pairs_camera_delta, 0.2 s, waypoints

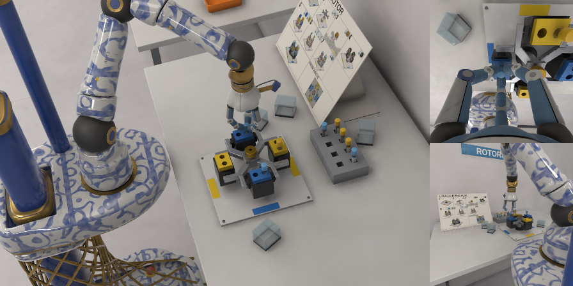R 87 -51 1840, 10 66 75, -25 74 -62, 12, tips 0 -14 146, 12 6 146, -12 7 146. Base. Camera 2358, -11 -68 -73

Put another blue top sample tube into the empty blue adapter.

position x=+0 y=+1 z=+0 grip=+10 thumb thumb_x=+0 thumb_y=-5 thumb_z=+0 index index_x=+5 index_y=+3 index_z=+0 middle middle_x=-4 middle_y=+2 middle_z=+1 | base forward=+0 left=+0 turn_left=+0.0
